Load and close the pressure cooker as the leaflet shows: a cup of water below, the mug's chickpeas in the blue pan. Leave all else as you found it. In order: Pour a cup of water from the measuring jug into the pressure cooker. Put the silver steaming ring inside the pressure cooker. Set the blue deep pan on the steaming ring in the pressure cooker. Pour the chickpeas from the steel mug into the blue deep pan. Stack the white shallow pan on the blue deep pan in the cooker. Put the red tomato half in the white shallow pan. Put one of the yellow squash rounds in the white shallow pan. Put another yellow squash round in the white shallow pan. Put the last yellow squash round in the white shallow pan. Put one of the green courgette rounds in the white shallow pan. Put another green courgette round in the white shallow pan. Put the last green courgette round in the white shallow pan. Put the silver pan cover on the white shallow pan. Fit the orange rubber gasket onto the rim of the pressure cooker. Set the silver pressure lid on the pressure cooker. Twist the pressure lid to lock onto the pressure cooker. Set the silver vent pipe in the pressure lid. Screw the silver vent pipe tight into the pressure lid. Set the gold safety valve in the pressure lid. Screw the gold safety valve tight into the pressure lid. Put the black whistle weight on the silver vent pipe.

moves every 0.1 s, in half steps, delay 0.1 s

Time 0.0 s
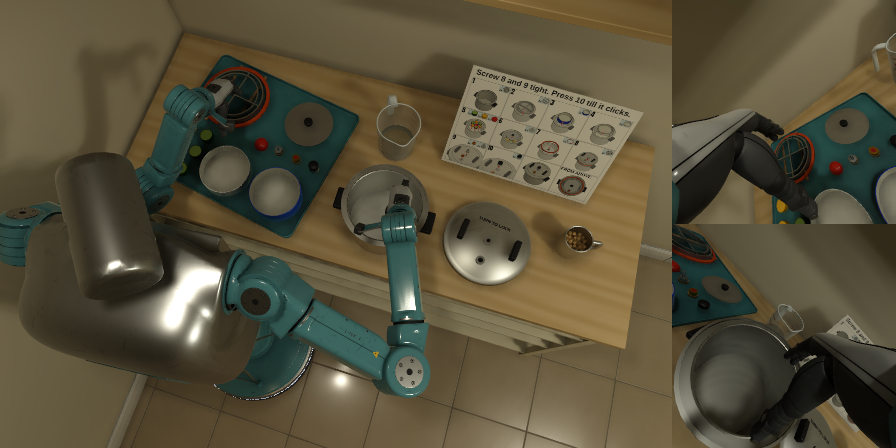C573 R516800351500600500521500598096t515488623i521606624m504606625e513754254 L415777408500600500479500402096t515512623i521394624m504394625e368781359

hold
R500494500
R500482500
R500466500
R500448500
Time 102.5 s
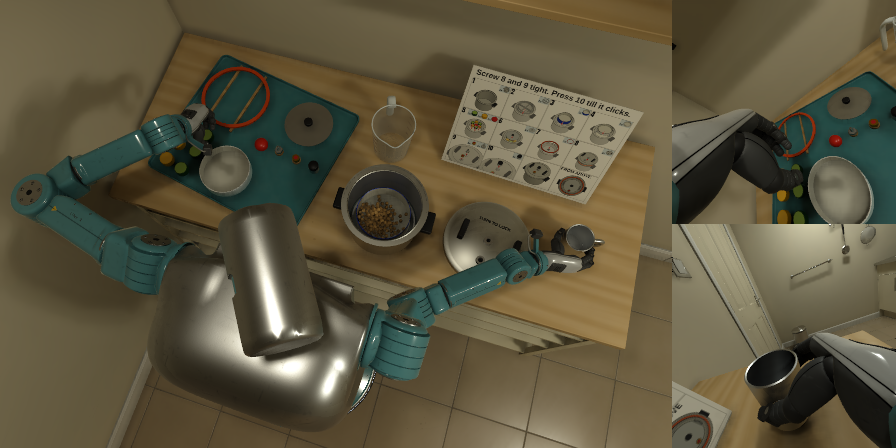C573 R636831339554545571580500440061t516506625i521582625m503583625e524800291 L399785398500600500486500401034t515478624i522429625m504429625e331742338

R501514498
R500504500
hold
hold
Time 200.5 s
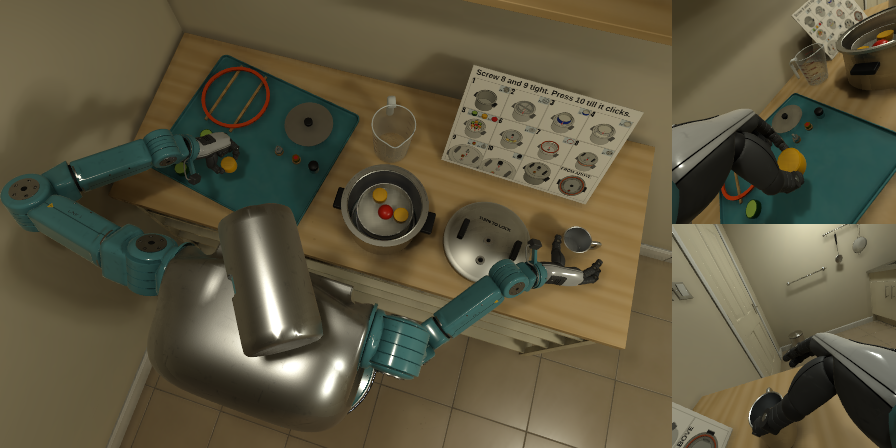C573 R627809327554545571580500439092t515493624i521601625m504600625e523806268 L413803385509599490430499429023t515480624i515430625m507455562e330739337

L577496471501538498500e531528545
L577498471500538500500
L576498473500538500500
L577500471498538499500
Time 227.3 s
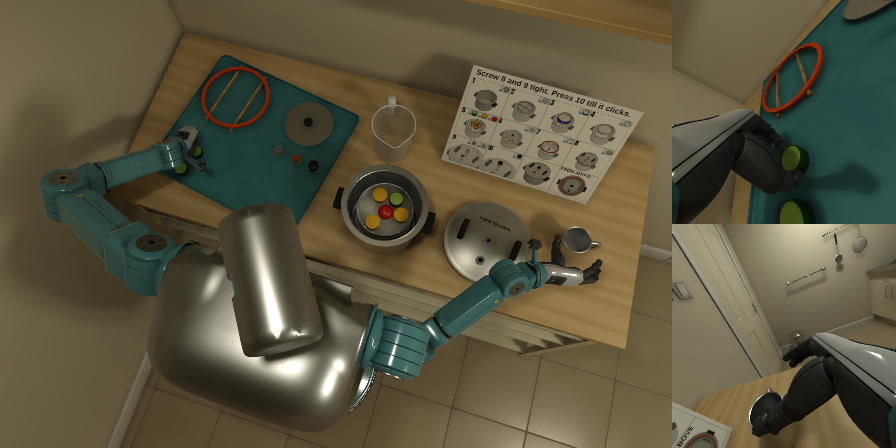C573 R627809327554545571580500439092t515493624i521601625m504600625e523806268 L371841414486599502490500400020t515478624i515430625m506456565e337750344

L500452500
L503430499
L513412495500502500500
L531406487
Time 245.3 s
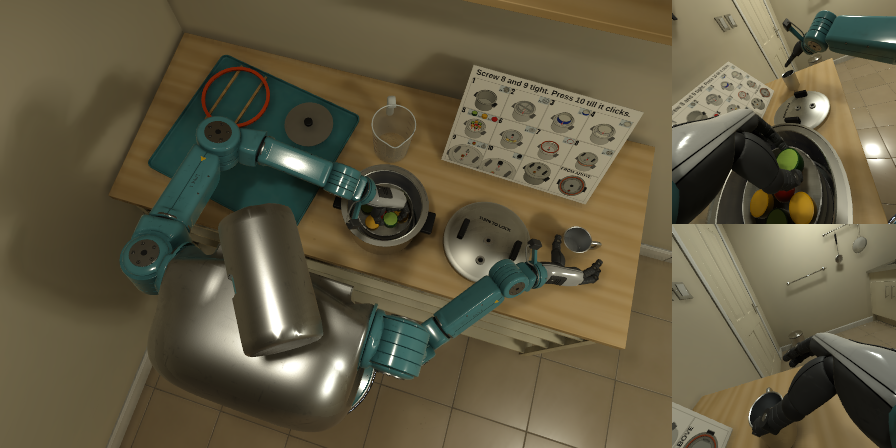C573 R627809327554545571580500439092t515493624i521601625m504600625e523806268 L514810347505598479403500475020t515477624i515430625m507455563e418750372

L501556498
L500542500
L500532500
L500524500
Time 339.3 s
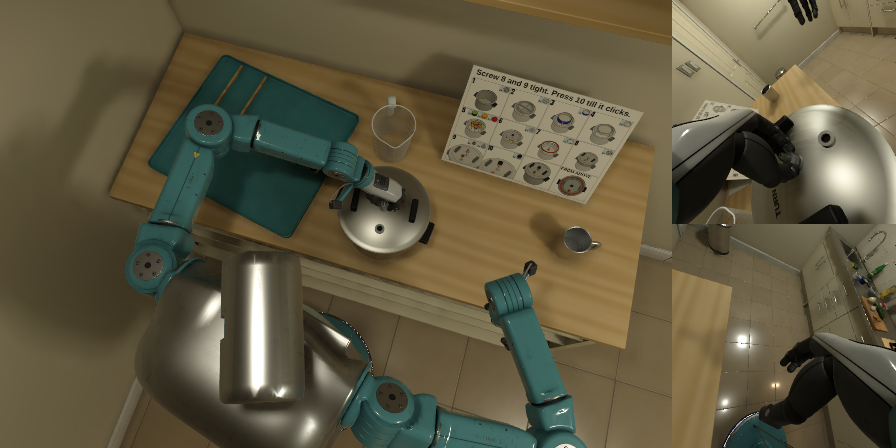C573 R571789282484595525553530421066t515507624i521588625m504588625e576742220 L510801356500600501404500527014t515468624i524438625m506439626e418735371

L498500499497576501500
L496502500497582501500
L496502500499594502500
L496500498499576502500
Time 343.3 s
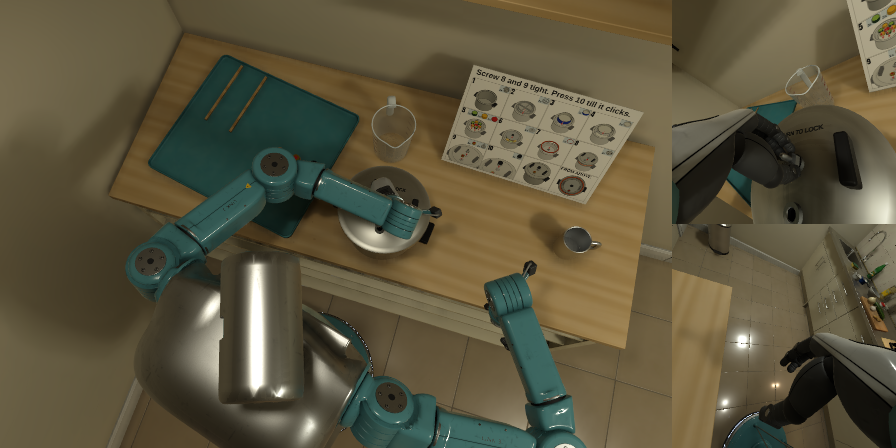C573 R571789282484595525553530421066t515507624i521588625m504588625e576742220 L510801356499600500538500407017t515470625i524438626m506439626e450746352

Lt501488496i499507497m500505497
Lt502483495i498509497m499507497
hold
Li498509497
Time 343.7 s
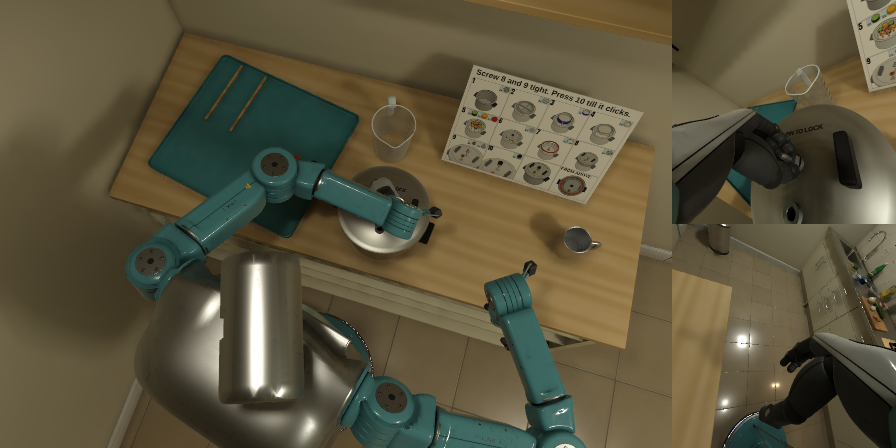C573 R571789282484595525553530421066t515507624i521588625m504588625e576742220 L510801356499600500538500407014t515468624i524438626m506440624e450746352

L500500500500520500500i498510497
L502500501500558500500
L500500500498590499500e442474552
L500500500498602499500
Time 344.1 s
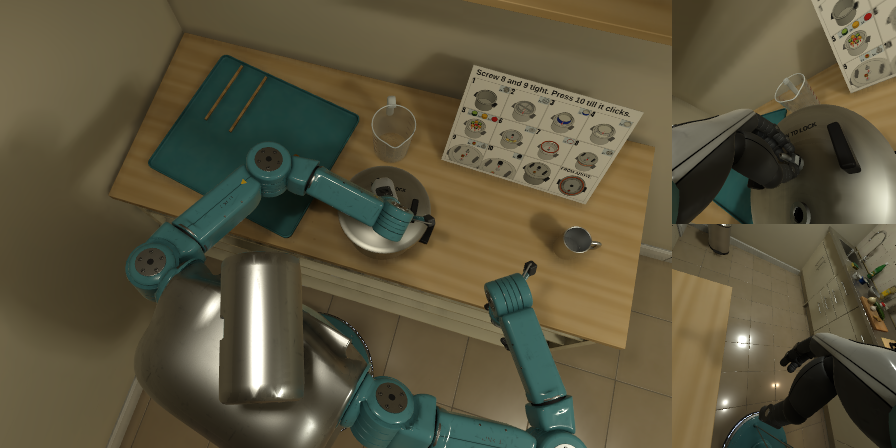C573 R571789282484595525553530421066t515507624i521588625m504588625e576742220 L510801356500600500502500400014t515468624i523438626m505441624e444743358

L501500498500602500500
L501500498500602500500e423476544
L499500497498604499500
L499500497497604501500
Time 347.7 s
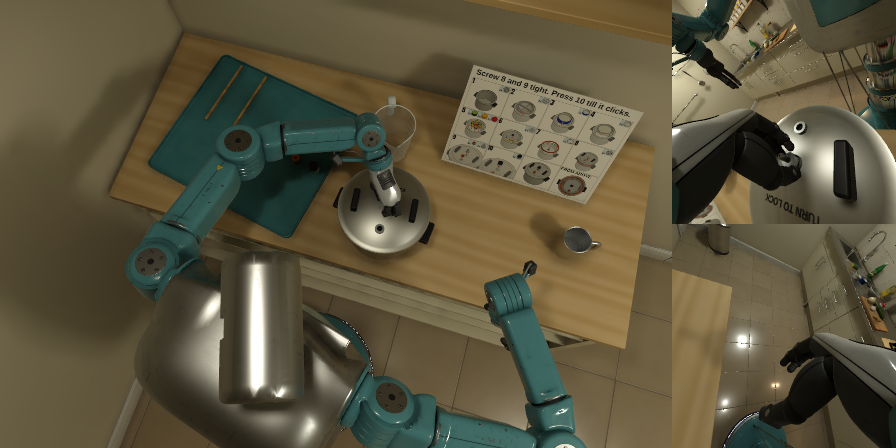C573 R571789282484595525553530421066t515506624i521588625m504588625e576742220 L509801356500600500450499587029t515475624i524431626m506432625e432745365

Li499499499m501497500
L500500500500488500500m500501500
L500500500500450500500
L500502500500418500500e429484529
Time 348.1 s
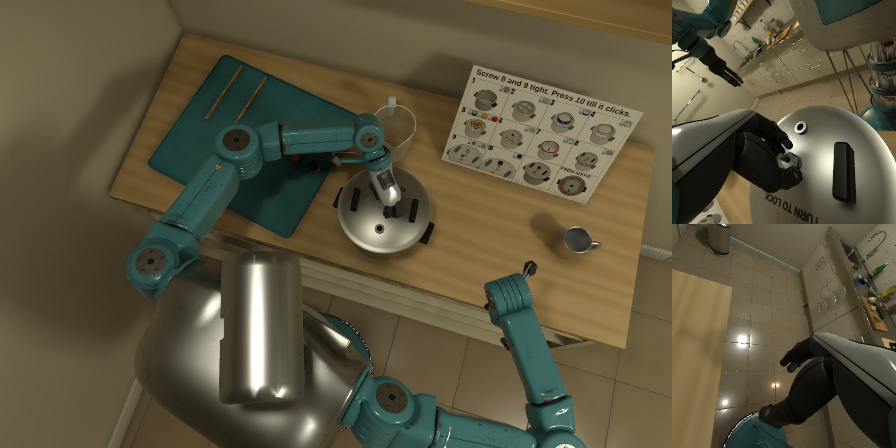C573 R571789282484595525553530421066t515507624i521588625m504588625e576742220 L509801356499600501438499578031t515476624i524430625m506430625e428745367

L500500500501410498500
L501498498499414497500
L502498496498418499500
L501500498498422499500
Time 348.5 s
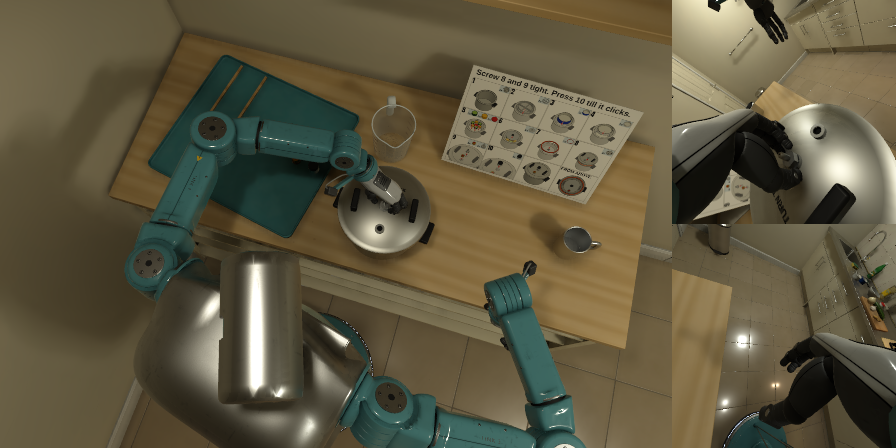C573 R571789282484595525553530421066t515507624i521588625m504588625e576742220 L509801356499600501406499533031t515476624i524430625m506430625e418740371

L501500498498426499500e495488502
L500500500500420500500
L502500501500412500500
L504498502501406498500
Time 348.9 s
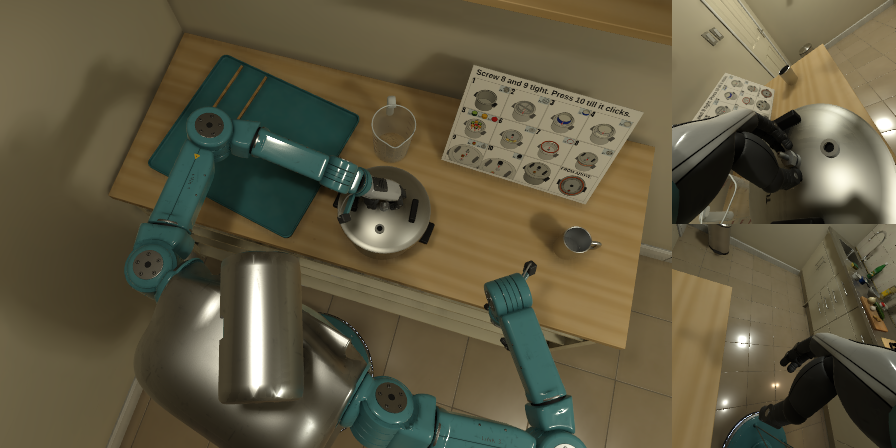C573 R571789282484595525553530421066t515507624i521588625m504588625e576742220 L509801355499600500405499470031t515476624i524430625m506430625e418738371

L504498502501402498500
L504498502501398498500e570520473
L504500502500396500500
L502500501502394501500e585518457
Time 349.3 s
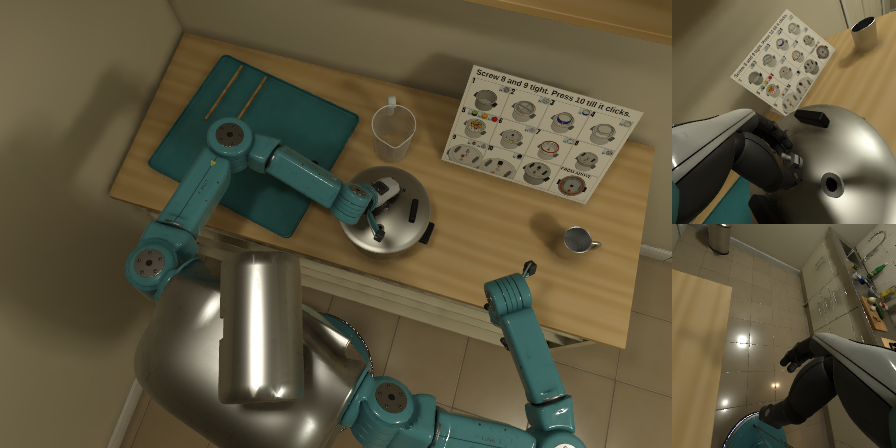C573 R571789282484595525553530421066t515506624i521588625m504588625e576742220 L510801356500600499441500419031t515476624i524430625m506430625e427741368

L500502500502396501500
L500500500502396501500
L500500500499396502500e572516441
L498502499499422502500
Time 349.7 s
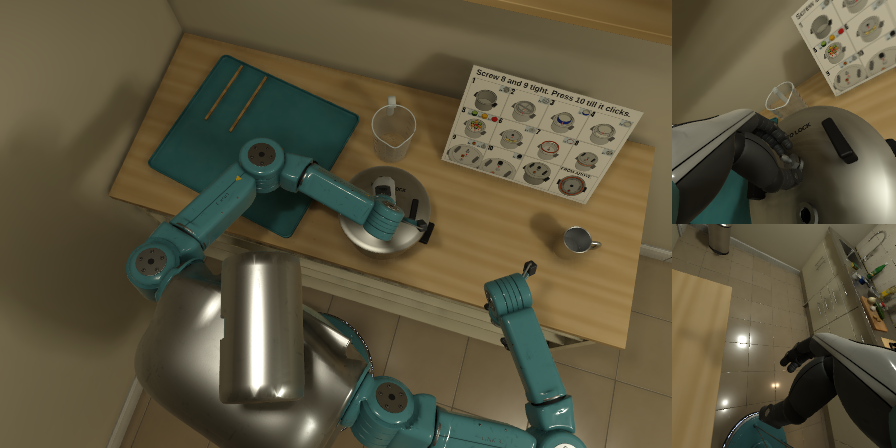C573 R571789282484595525553530421066t515507624i521588625m504588625e576742220 L510801356500600500513500401031t515476624i524430625m506430625e443746358

L498500499502464501500
hold
L500500500500500500500
hold
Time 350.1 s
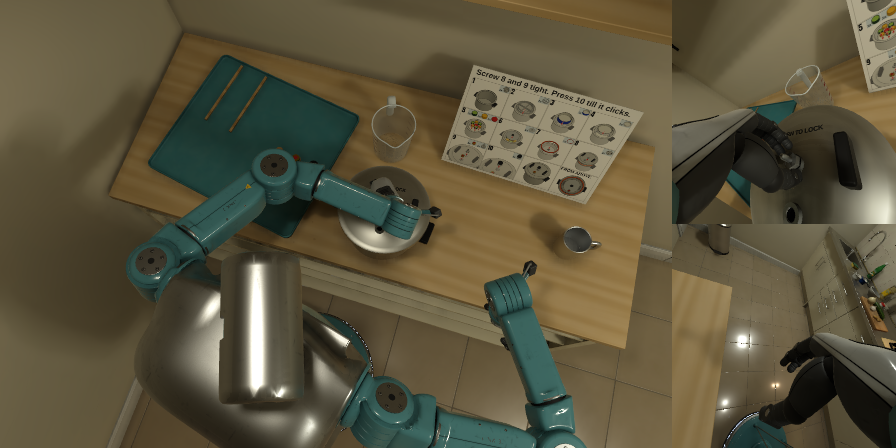C573 R571789282484595525553530421066t515507624i521588625m504588625e576742220 L510801356500600500538501407031t515476624i524430625m506430625e450747352

Li500499500
Lt500495500i500504500m500504500
Li500504500
Lm500505500
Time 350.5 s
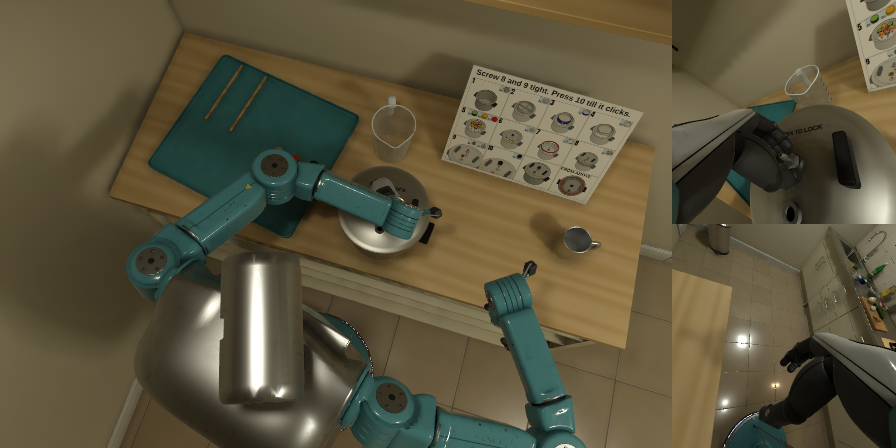C573 R571789282484595525553530421066t515507624i521588625m504588625e576742220 L510801356500600500537500407027t515474624i524432625m506432625e450747352

Lt500496500i500504500m500505500
Lt500496500m500505500
Li500504500m500505500
Lt500501500i500504500m500499500
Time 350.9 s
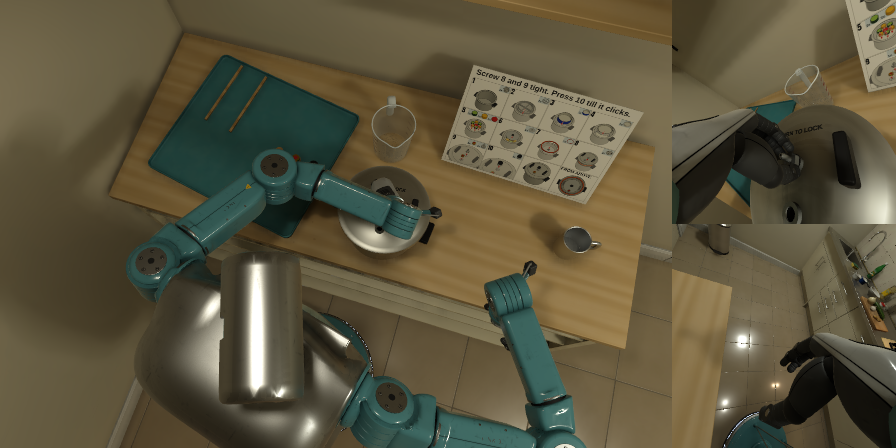C573 R571789282484595525553530421066t515507624i521588625m504588625e576742220 L510801356500600500537500407018t515470624i524436625m506437625e450747352

Lt500499500i500499500m500501500
Lt501493498i500501499m500504498
Lt501486496i499504498m500507497
Lt501488497
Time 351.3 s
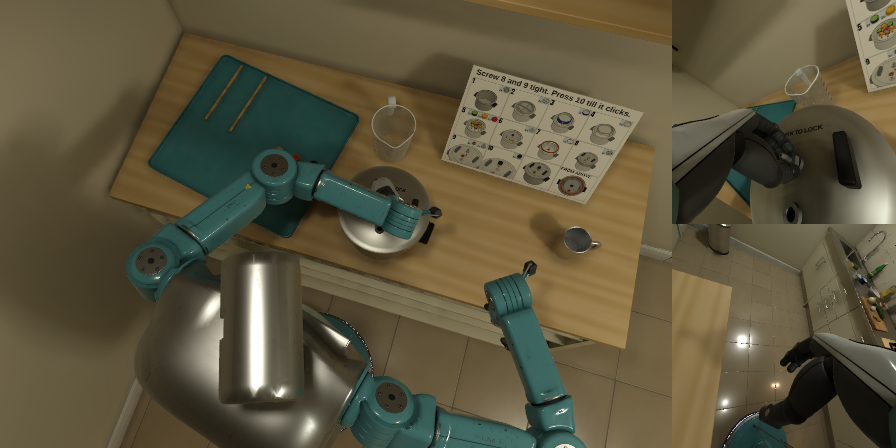C573 R571789281484595525553530421066t515507624i521588625m504588625e576742220 L510801356500600500537500407016t515469624i524437625m506438625e450747352

Lt501489497i499505499
hold
hold
L501500503500526500500e484488517
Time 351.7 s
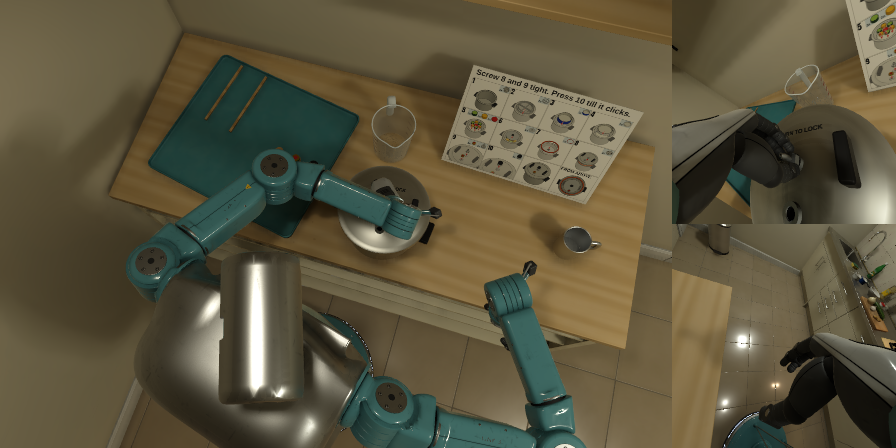C573 R571789281484595525553530421066t515507624i521588625m504588625e576742220 L510801356500600500537500407015t515468624i523437625m506439625e450747352

L501500503500566500500
L500500500500594500500t501488497
L500500500500604500500t502486496i499505499m500506498e428472554
L500500500500604500500t502485495i499506498m500507497
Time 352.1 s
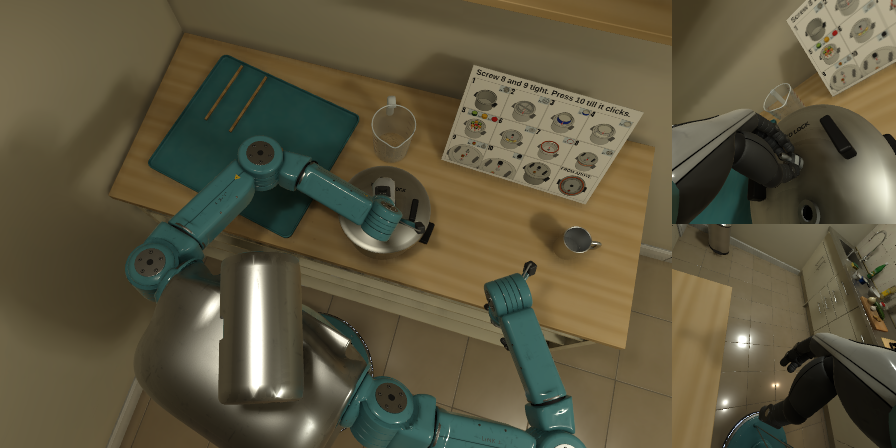C573 R571789282484595525553530421066t515507624i521588625m504588625e576742220 L510801356500600500480500402015t515468624i523438625m506439625e439743362

L500500500497604501500t502484495i499507498
L501500498497604501500e421478539
L499500497500604500500m499508497
L499500497500602500500
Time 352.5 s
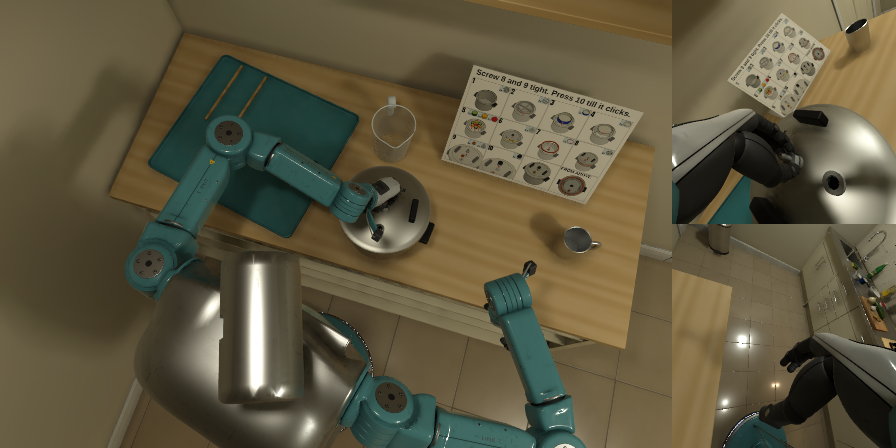C573 R571789282484595525553530421066t515507624i521588625m504588625e576742220 L510801356499600500424499435015t515468624i523438625m507438625e427739368

L499502497497600501500e455470514
L499500497497592501500e480460507
L499500497498580499500
L499500497498572499500
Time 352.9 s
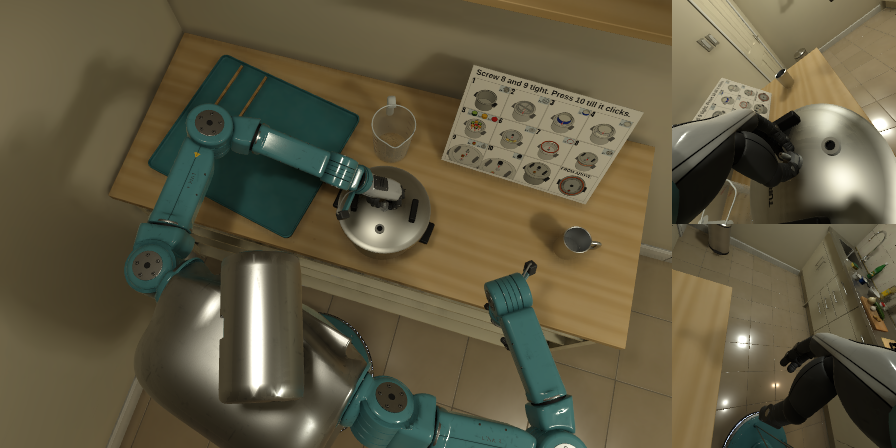C573 R571789282484595525553530421066t515507624i521588625m504588625e576742220 L510801356499600500400499505014t515467624i523437625m506439625e418733372

L499500497500570500500
L499500497500574500500e515560491
L499500497500578500500
L498500499500588500500
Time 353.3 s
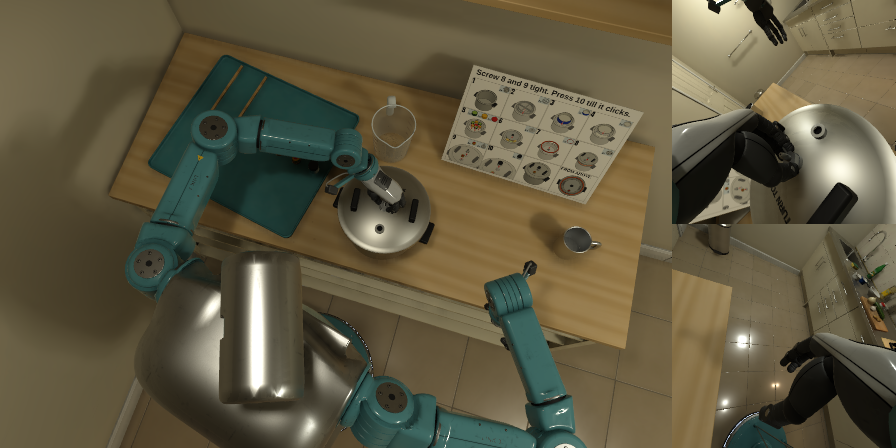C573 R571789282484595525553530421066t515506624i521588625m504588625e576742220 L510801356500600500416500554014t515467624i523437625m506439625e421742370

L499500497500594500500
L497500497500568500500
L497500497500532500500
hold
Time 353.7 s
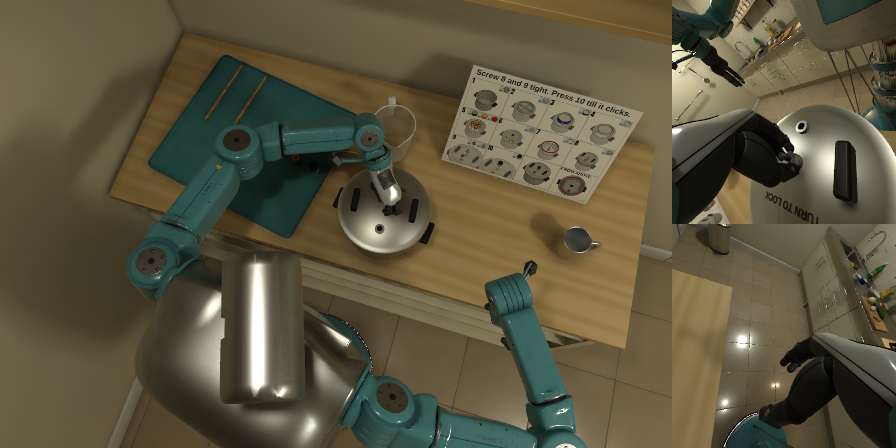C573 R571789282484595525553530421066t515507624i521588625m504588625e576742220 L510801356500600499449501586014t514467624i523437625m506439625e431746366

hold
L498500499500500500500
hold
hold
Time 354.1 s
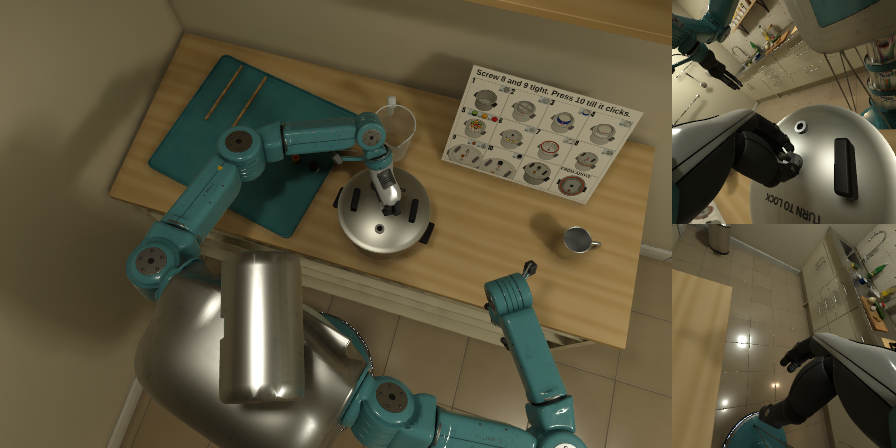C573 R571789282484595525553530421066t515507624i521588625m504588625e576742220 L510801356501600499450502587014t514467624i523437625m506439625e432746365

hold
L500500500500500500500
hold
hold
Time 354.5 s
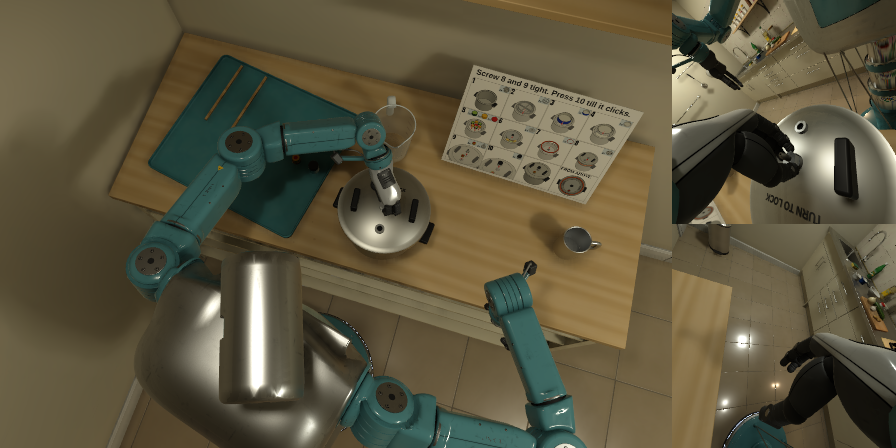C573 R571789282484595525553530421066t515507624i521588625m504588625e576742220 L510801356501600498451502587014t514467624i523437625m506439625e432746365

hold
hold
L499500497t502492498i499504499m500504499
L497500497504500502500t500499500i500501500m500501500
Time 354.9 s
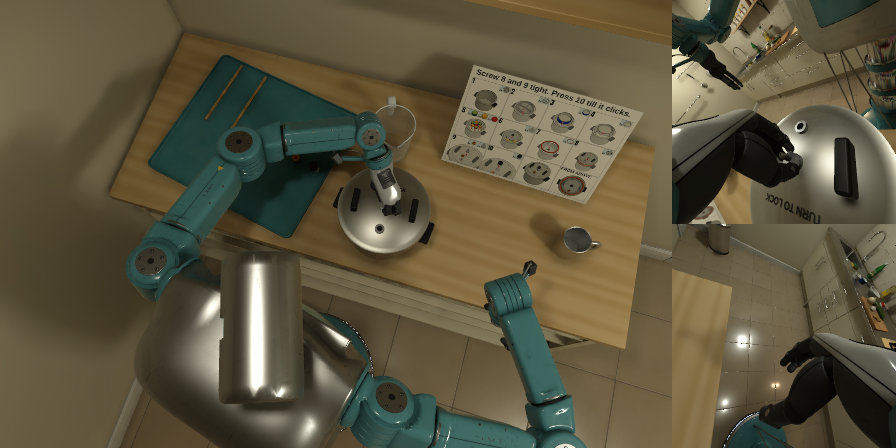C573 R571789282484595525553530421066t515507624i521588625m504588625e576742220 L510801356501600499450502587014t514467624i523437625m506439625e432746365

L497500497t500501500i500499500m500499500
L497500497501498503500t500501500i500498500m500498500
Lt500501500i500497500m500497500
Lt501502500i500497500m500497500
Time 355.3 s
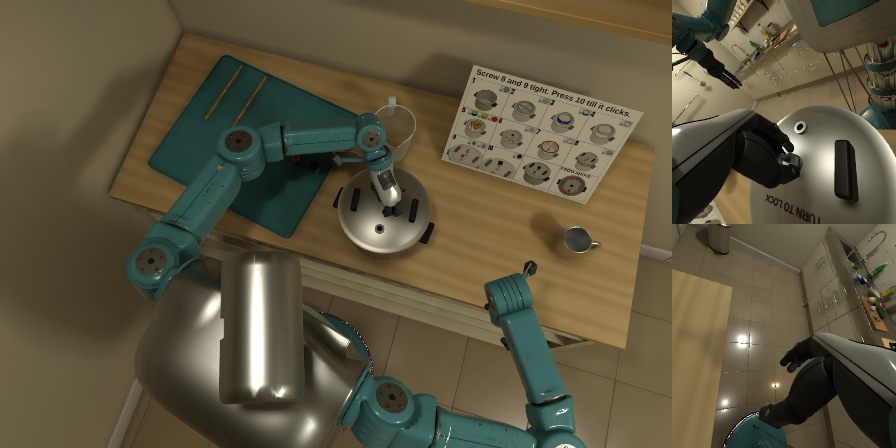C573 R571789282484595525553530421066t515507624i521588625m504588625e576742220 L510801356500600500450500586019t514470624i523436625m506437625e432745365

Lt501506499i500494500m500493499
Lt501507499i500496500m501493499
Lt501505500m501495500
Lt500502500
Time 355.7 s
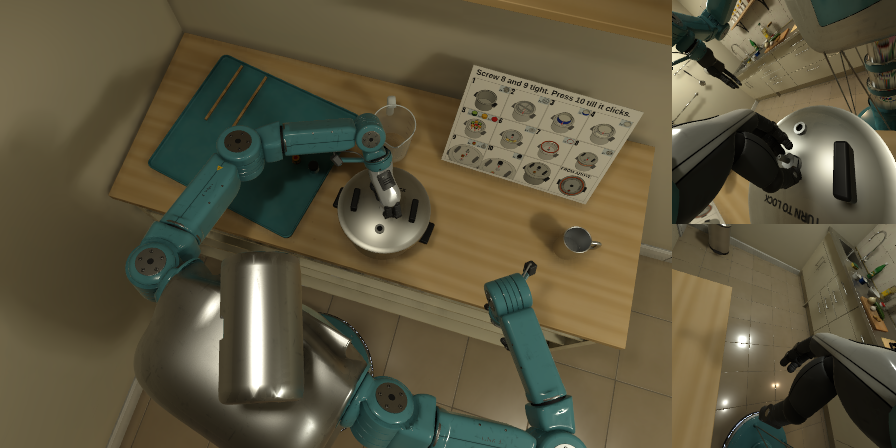C573 R571789282484595525553530421066t515507624i521588625m504588625e576742220 L509801355500600500450500586031t515476624i523431625m506430625e432745365

L500500500500482500500m500500501
L500500500500442500500t500499500m500501500
L500500500500416500500e431482530
L498498499501412498500
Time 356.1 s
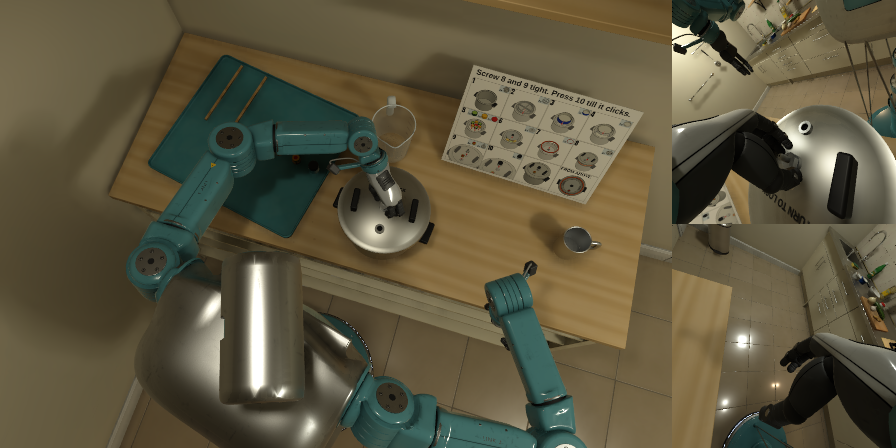C573 R571789282484595525553530421066t515507624i521588625m504588625e576742220 L509801356499600500423499564031t515476624i523430625m507430625e423744369

L501498498501418498500
L501500498498422499500
L501500498498424499500e487478505
L500500500500424500500
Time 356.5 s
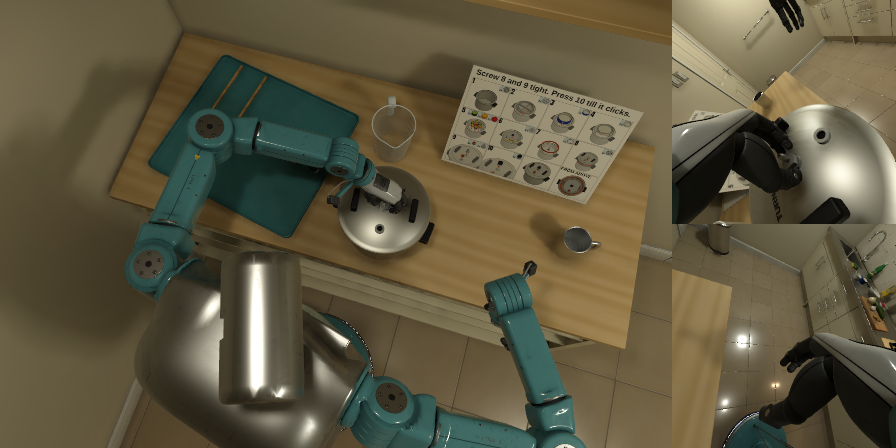C573 R571789281484595525553530421066t515507624i521588625m504588625e576742220 L509801355499600500401499512031t515476624i523430625m507430625e417737372

L502500501500420500500
L504498502501414498500
L504498502501406498500
L502500501501400498500
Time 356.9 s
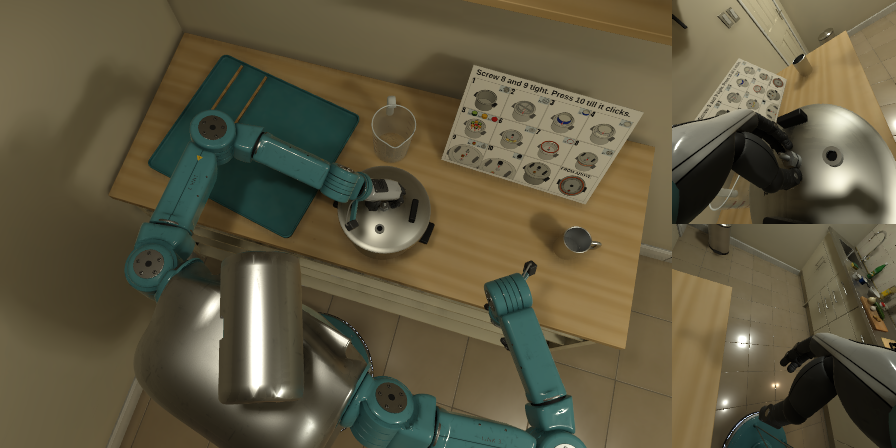C573 R571789282484595525553530421066t515507624i521588625m504588625e576742220 L509801355499600500408499461031t515476624i523430625m507430625e418739371

L502500501500396500500e570520473
L502500501500396500500
L502500501500396500500
L502500501502396501500e582522449
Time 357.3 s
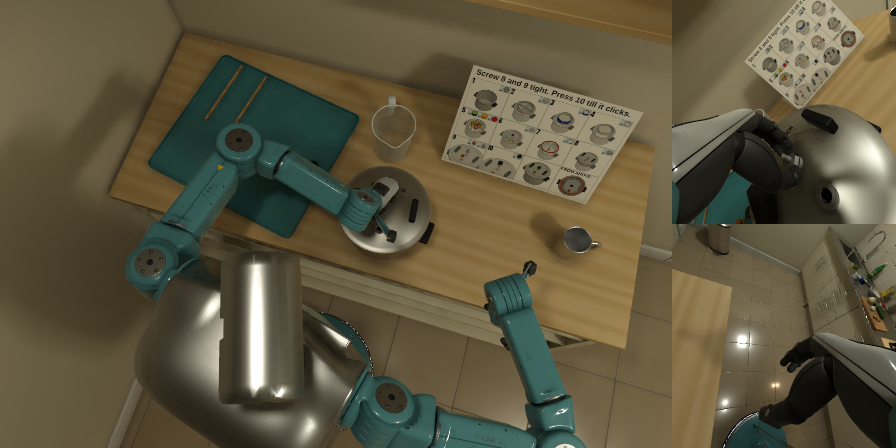C573 R571789282484595525553530421066t515507624i521588625m504588625e576742220 L510801356500600499459500409031t515476624i523430625m507430625e431744366

L500502500501396503500
L500502500499396502500e574508442
L499502497500426500500e552494459
L500498500502468501500
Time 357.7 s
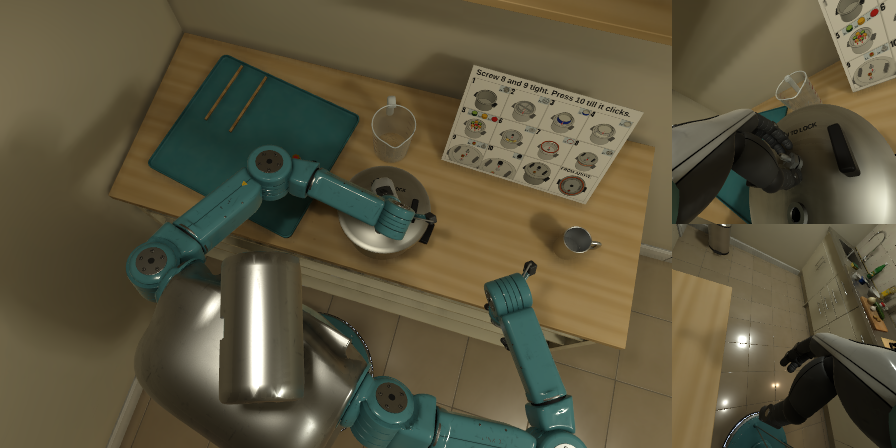C573 R571789282484595525553530421066t515506624i521588625m504588625e576742220 L510801356500600499531499405031t515476624i523430625m507430625e447748355

hold
hold
L500500500500500500500i500501500m500501500
L501500498t500496500i500505500m500505500
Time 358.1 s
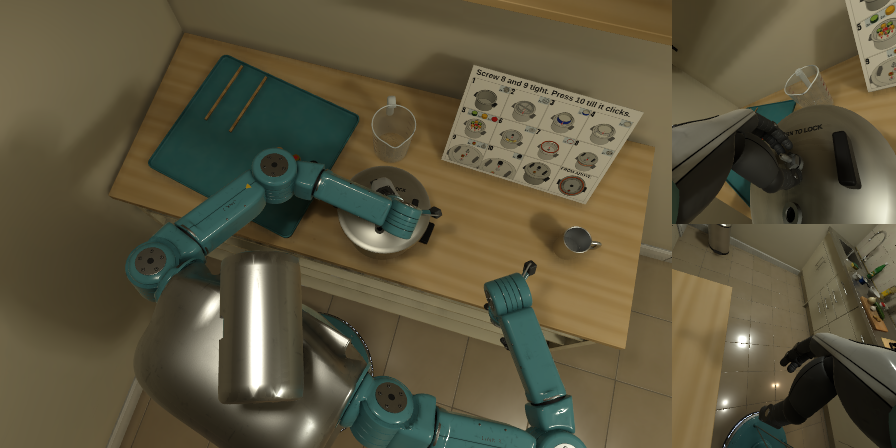C573 R571789282484595525553530421066t515507624i521588625m504588625e576742220 L510801356500600500537500407031t515476624i523430625m507430625e450747352

hold
Li500505500m500505500
Lt500497500i500505500m500505500
Lt500497500i500505500m500505500
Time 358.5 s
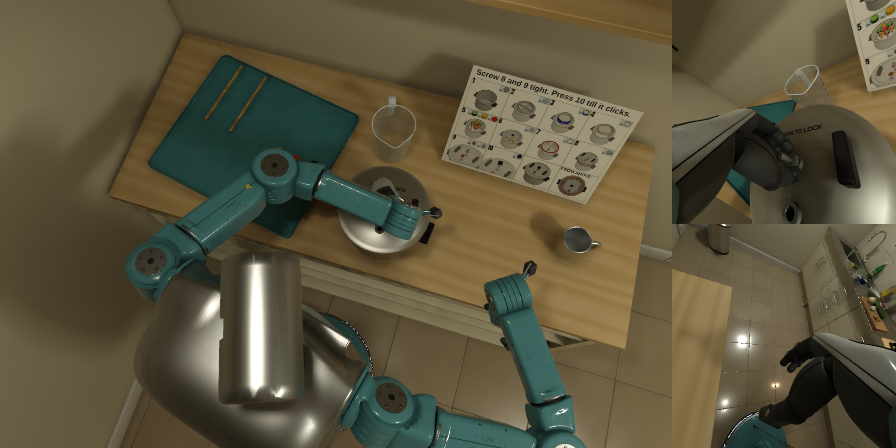C573 R571789282484595525553530421066t515507624i521588625m504588625e576742220 L510801356500600500537500407022t515472624i523436625m507435625e450747352

Lt500497500i501500500m500501500
Lt500497501i500499500m500499500
Lt500499500i500503499m500502499
Lt501494498i499507498m500506498
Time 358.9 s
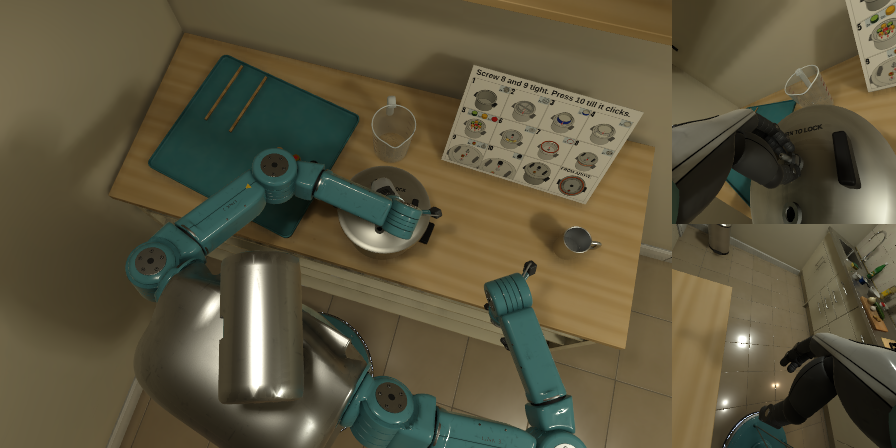C573 R571789282484595525553530421066t515507624i521588625m504588625e576742220 L510801356500600500537500407019t515470625i524436626m507436626e450747352

Lt501488496i499510497m499509497
Lt501485495i498510497m499510496
hold
hold
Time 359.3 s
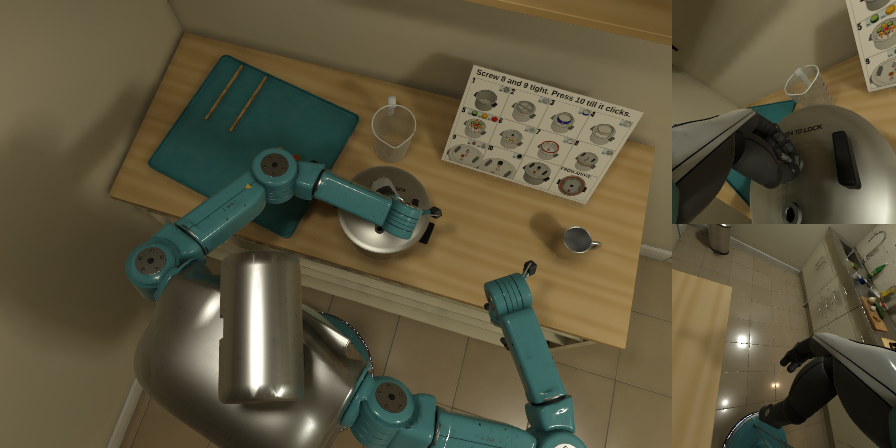C573 R571789282484595525553530421066t515507624i521588625m504588625e576742220 L510801356500600500537500407015t515468624i524439625m506439625e450747352

Li498510497m500508497
L501500498500530500500
L501500498500570500500
L501500498498596499500e436474556
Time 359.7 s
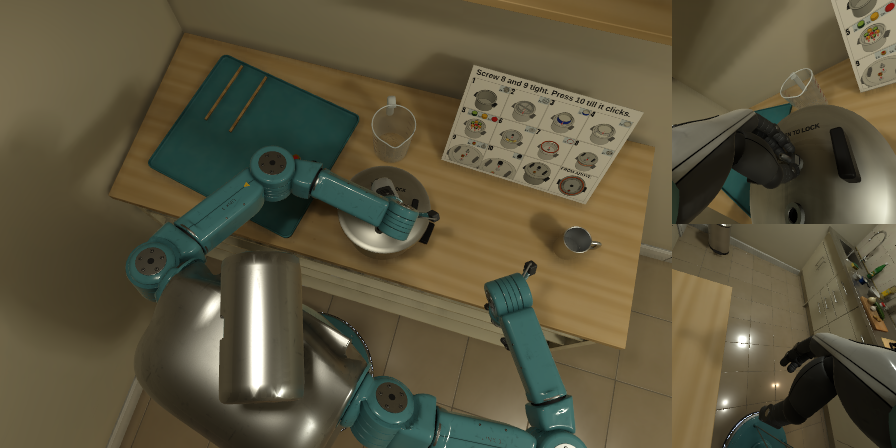C573 R571789282484595525553530421066t515507624i521588625m504588625e576742220 L510801356499600500523501403015t515468624i524439625m506439625e449746353

L501500498498604499500
L499500497500604500500
L499500497500602500500e421476543
L499500497499602502500
